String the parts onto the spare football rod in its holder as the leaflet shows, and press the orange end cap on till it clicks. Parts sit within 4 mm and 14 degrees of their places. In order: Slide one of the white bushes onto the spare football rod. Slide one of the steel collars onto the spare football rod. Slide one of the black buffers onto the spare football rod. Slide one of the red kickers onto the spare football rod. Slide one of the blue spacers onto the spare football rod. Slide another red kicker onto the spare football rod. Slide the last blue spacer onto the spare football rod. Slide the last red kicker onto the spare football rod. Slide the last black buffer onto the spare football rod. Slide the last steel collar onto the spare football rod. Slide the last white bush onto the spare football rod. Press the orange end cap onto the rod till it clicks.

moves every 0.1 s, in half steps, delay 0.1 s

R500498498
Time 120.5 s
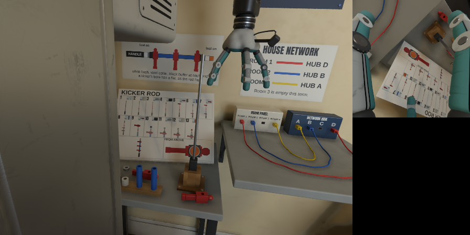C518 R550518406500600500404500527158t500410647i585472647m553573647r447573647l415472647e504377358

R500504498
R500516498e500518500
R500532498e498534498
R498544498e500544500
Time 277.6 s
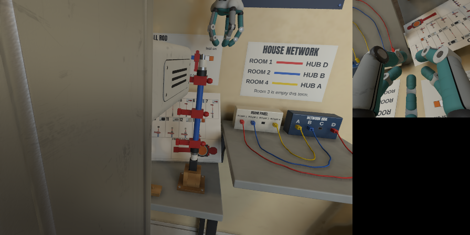C518 R541488432500600499481501598034t500476647i524492647m515521647r485521647l476493647e494390349

R482506503
R461516511
R435524517
R416528523500500502500
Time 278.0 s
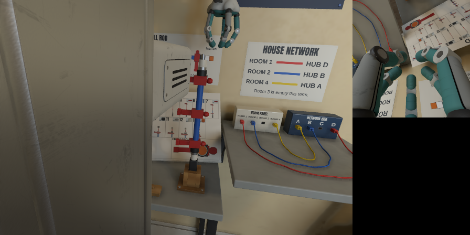C518 R535490434500600499481501598034t500476647i524492647m515521647r485521647l476493647e492390350

R406528526
R404526528502502502500
R404524526502502504500
R404522526
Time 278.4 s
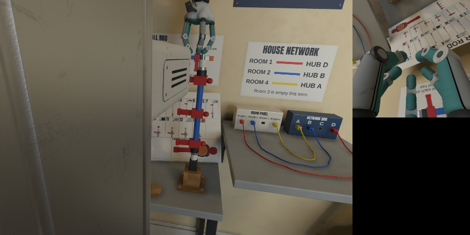C518 R514497440499600499482500598034t500476647i524492647m515521647r485521647l476493647e486390353

R404524526500500504500
R404524528
R406520528500502504500
R404520526502502506500
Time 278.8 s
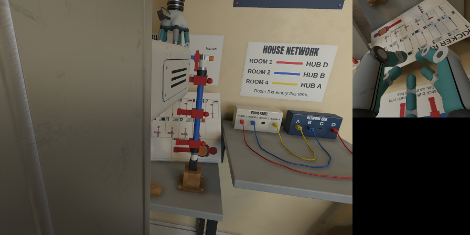C518 R492502447497600499482500598034t500476647i524492647m515521647r485521647l476493647e481392359

R404520526502500506500
R406522528
R408526529500502504500
R408530529502502506500
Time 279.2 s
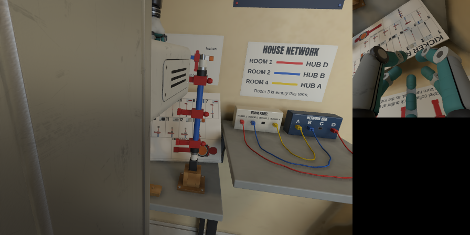C518 R470508454495600500483499598034t500476647i524492647m515521647r485521647l476493647e474396366

R412536531
R416542531500500504500
R422552534500502504500
R429560536502502504500
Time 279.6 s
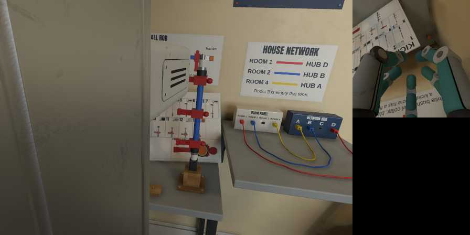C518 R450517461492600500484499599034t500476647i524492647m515521647r485521647l476493647e467404376

R441570537502500504500
R453578536
R471588536
R487592535502500502500
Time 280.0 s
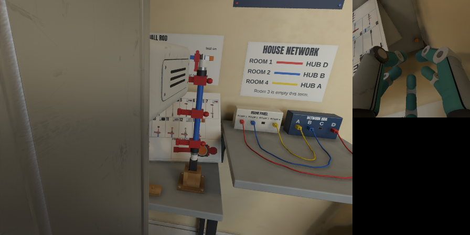C518 R437537471491600500484498599034t500476647i524492647m515521647r485521647l476493647e461418387

R499596532
R504596530t500499500
R506598528
R506598526
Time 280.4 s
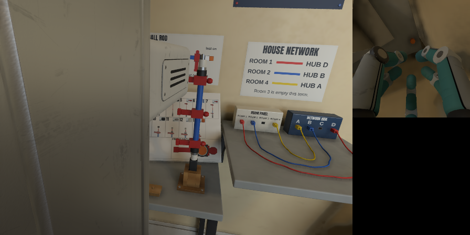C518 R436556478490600500484498599034t500475647i524492647m515521647r485521647l476493647e459436397

R504598522
R503594516
R503572508
R502546502
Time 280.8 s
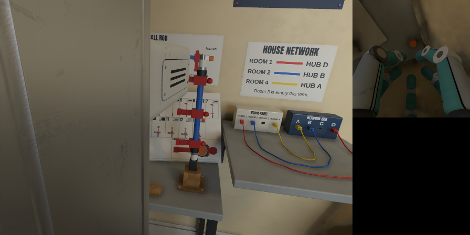C518 R436578482490599500484498599035t500475647i524492647m515521647r485521647l476493647e459454403

R502520498
hold
R502498498
hold
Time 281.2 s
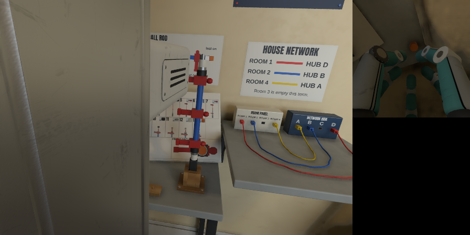C518 R437582483490599501484498599035t500475647i524492647m515521647r485521647l476493647e459456403

R502500498
R494514496
R488530495502500500500
R490548495
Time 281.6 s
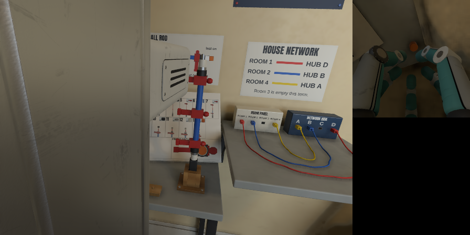C518 R435585483490599501484498599035t500475647i524492647m515521647r485521647l476493647e458460404

R496556496
R500550496
R500536498
R502526498
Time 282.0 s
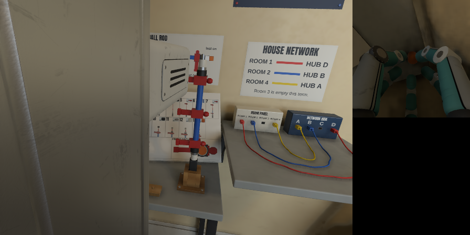C518 R434596482490599501484497599035t500475647i524492647m515521647r485521647l476493647e457470404

R502520496
R502510498
hold
hold
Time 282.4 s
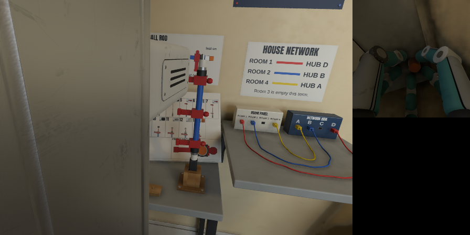C518 R434600482490599501484497599035t500475647i524492647m515521647r485521647l476493647e457473404

hold
R500498498t500504500i496501500m497496500r503496500l504501500
R498498498t500506500i495502500m496495500r503495500l505501500
R496496498i495502500r504495500l505501500
R496496498t500506500i495502500m496495500r504495500l506502500
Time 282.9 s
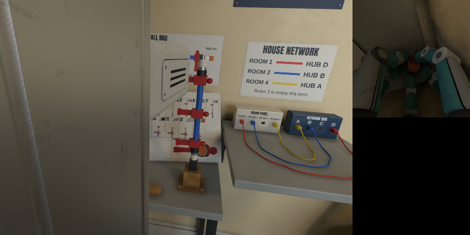C518 R434600482490599502484497599027t500479647i521493647m513517647r487517647l479493647e457473404

R496498498t500506500i495502500m496495500r504495500l505502500
Rt500506500i495502500m496495500r504495500l506502500
Ri494502499m496494499r504494499l506502499
R500498498t500500499i499500499m499498499r501498499l506502499
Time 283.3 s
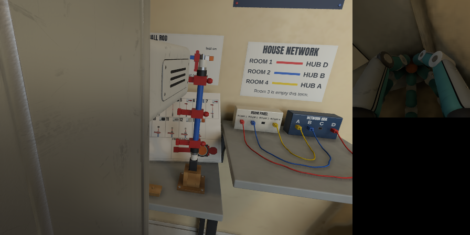C518 R433600483490599502484497599017t500484648i517495648m510514648r491513648l484495647e457473404

Rt500510494i488504493m492488492r508489492l511504493
Rt500518489i478507485m486480484r514481484l521507485
Rt500521487i474509482m483477480r516478481l525508481
Rt500520488i475508483m483477481l524508483
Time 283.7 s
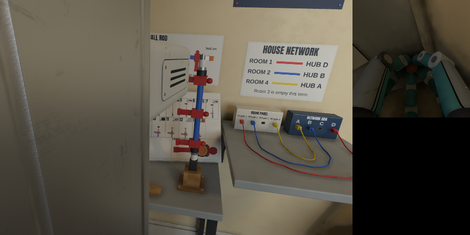C518 R433601483490599502484497599013t500485647i515495646m509512647r492511647l487496646e456474404

Rr515479483
R502492496m484478482
R502476496
R502458498
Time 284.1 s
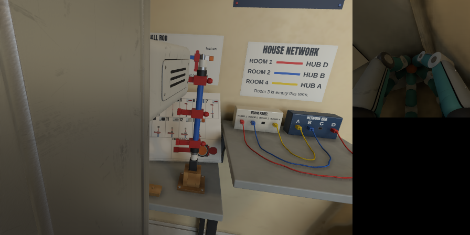C518 R433600482490599501484497599013t500485647i515495646m509512647r492511647l487496646e456471404

R500442500
R502436498
R502432498
R504430498
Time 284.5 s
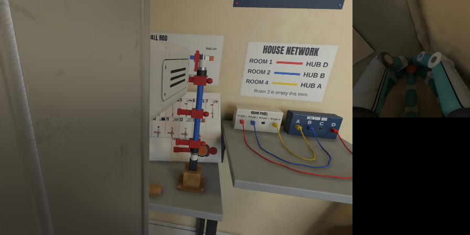C518 R433585482490599502484497599013t500485647i515495646m509512647r492511647l487496646e457459403

R506426498
R510420495
R516410495
R520400494
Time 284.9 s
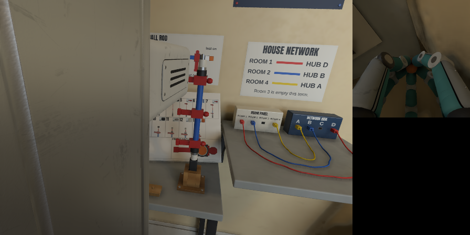C518 R434571482490599502484496599013t500485647i515495646m509512647r492511647l487496646e458444400

R528396494t500521487i473508481m483475479r517477480l526508481
R536398493t500522486i472508480m482474478r518476479l527509480
R544402493
R554406492
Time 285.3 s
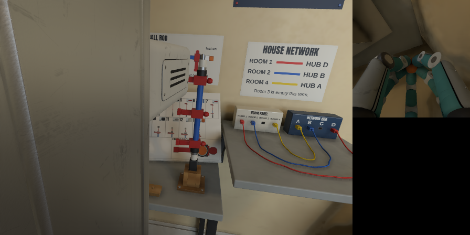C518 R441548481490599502484496599013t500485647i515495646m509512647r492511647l487496646e463428394

R563412489
R571420488
R581430486
R589438483
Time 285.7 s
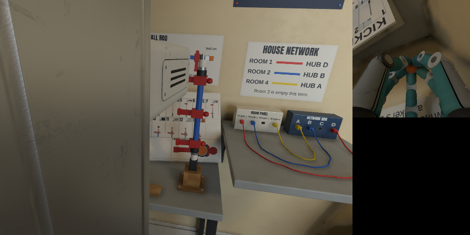C518 R455530479490599502484496599013t500485647i515495646m509512647r492511647l487496646e471417388

R590442477
R588446467
R585450453
R580452444
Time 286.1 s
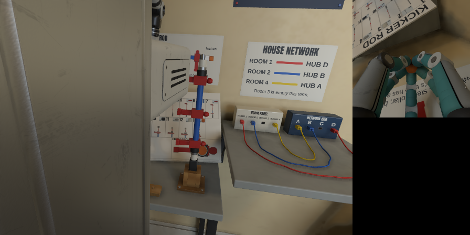C518 R475518474490599502484496599013t500485647i515495646m509512647r492511647l487496646e479407379

R573454436
R569456428
R564460419
R557464413
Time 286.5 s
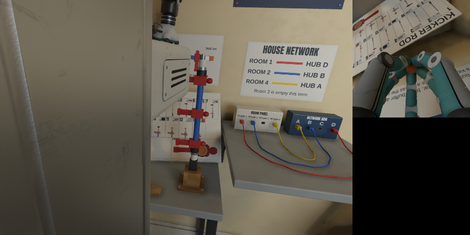C518 R491508459490599502484496599013t500485647i515495646m509512647r492511647l487496646e484397366

R551468408
R547470406
R543472404
R540472403
